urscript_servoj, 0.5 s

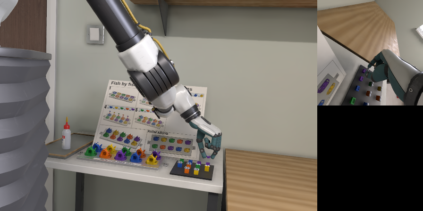R joints 2 39 65 1 -82 109, 277 -647 48, -2 -4 -100, -43 -90 5, 5, tips 15 32 125, 15 60 126, 7 44 71, -10 40 63, -22 39 57. Torso joints 461. Base. Camera -623 -263 336, 97 -21 -13, -21 -98 6
servoj([0.0278, 0.6764, 1.1390, 0.0224, -1.4364, 1.8939])
rq_move(243)
set_thumb([0.015, 0.032, 0.125])
set_index([0.015, 0.060, 0.126])
set_middle([0.007, 0.044, 0.071])
set_ring([-0.010, 0.040, 0.063])
set_little([-0.022, 0.039, 0.057])
set_torso([0.461])
set_base([0.000, 0.000, 0.0000])

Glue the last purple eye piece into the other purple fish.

servoj([0.0234, 0.6817, 1.1701, 0.0463, -1.4505, 1.8087])
rq_move(254)
set_thumb([0.015, 0.035, 0.124])
set_index([0.016, 0.058, 0.125])
set_little([-0.021, 0.039, 0.057])
set_base([0.000, 0.000, 0.0001])
